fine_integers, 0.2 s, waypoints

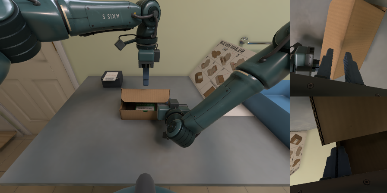R 505 -103 93, 97 -2 -24, 2 100 0, 2. L 500 -3 199, -1 0 -100, 100 -1 -1, 22. Base. Head 0 38. Camera 116 0 417, 79 0 -61, 0 -100 0
50477,-10300,9268,257,18172,-136,201,50027,-282,19918,-22234,-21999,111,2204,0,0,0,2,6582

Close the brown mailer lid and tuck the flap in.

50487,-10306,9267,276,18142,-108,0,50161,-182,19370,-22347,-22015,-36,6204,2,-4,-1,1,6584
